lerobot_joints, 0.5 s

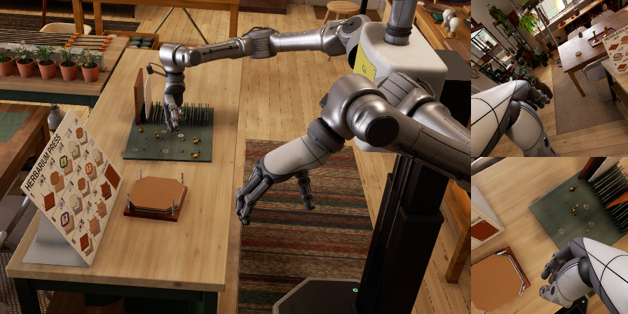R joints 52 48 -47 93 82 -89 119, 658 -192 188, -23 75 -62, 20 -59 -78, 10, tips 16 37 135, 25 63 135, 7 64 135, -11 43 72. L joints 125 130 -101 99 -87 80 -172, 403 614 514, 0 0 -100, -97 -26 0, 104, tips 9 10 133, 25 -112 135, 6 -113 135, -11 -113 131. Torso joints 833. Base. Camera 507 1358 1107, -3 -83 -55, -100 0 6
{"right_j1.pos": 52.5, "right_j2.pos": 48.2, "right_j3.pos": -47.0, "right_j4.pos": 92.5, "right_j5.pos": 82.4, "right_j6.pos": -89.5, "right_j7.pos": 119.2, "right_grip.pos": 10, "right_thumb_x.pos": 16.3, "right_thumb_y.pos": 37.2, "right_thumb_z.pos": 134.6, "right_index_x.pos": 25.5, "right_index_y.pos": 63.3, "right_index_z.pos": 135.0, "right_middle_x.pos": 6.6, "right_middle_y.pos": 63.7, "right_middle_z.pos": 135.3, "right_ring_x.pos": -10.8, "right_ring_y.pos": 43.5, "right_ring_z.pos": 71.7, "left_j1.pos": 125.1, "left_j2.pos": 130.3, "left_j3.pos": -101.1, "left_j4.pos": 99.2, "left_j5.pos": -86.6, "left_j6.pos": 79.6, "left_j7.pos": -172.3, "left_grip.pos": 100, "left_thumb_x.pos": 8.8, "left_thumb_y.pos": 9.9, "left_thumb_z.pos": 133.1, "left_index_x.pos": 24.9, "left_index_y.pos": -112.4, "left_index_z.pos": 134.9, "left_middle_x.pos": 6.5, "left_middle_y.pos": -112.6, "left_middle_z.pos": 135.3, "left_ring_x.pos": -11.4, "left_ring_y.pos": -113.2, "left_ring_z.pos": 131.3, "t1.pos": 832.7, "forward.pos": 0.0, "left.pos": 0.0, "turn_left.pos": 0.0}

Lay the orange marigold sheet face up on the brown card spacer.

{"right_j1.pos": 56.5, "right_j2.pos": 61.1, "right_j3.pos": -50.7, "right_j4.pos": 99.6, "right_j5.pos": 76.8, "right_j6.pos": -94.4, "right_j7.pos": 90.7, "right_grip.pos": 10, "right_thumb_x.pos": 16.5, "right_thumb_y.pos": 37.2, "right_thumb_z.pos": 134.5, "right_index_x.pos": 25.5, "right_index_y.pos": 63.2, "right_index_z.pos": 135.0, "right_middle_x.pos": 6.6, "right_middle_y.pos": 64.2, "right_middle_z.pos": 135.3, "right_ring_x.pos": -10.9, "right_ring_y.pos": 43.0, "right_ring_z.pos": 71.0, "left_j1.pos": 125.1, "left_j2.pos": 130.3, "left_j3.pos": -101.1, "left_j4.pos": 99.1, "left_j5.pos": -86.6, "left_j6.pos": 79.7, "left_j7.pos": -172.3, "left_grip.pos": 100, "left_thumb_x.pos": 8.8, "left_thumb_y.pos": 9.9, "left_thumb_z.pos": 133.1, "left_index_x.pos": 24.9, "left_index_y.pos": -112.5, "left_index_z.pos": 134.8, "left_middle_x.pos": 6.5, "left_middle_y.pos": -112.5, "left_middle_z.pos": 135.3, "left_ring_x.pos": -11.4, "left_ring_y.pos": -113.2, "left_ring_z.pos": 131.3, "t1.pos": 832.3, "forward.pos": 0.1, "left.pos": 0.0, "turn_left.pos": 0.0}
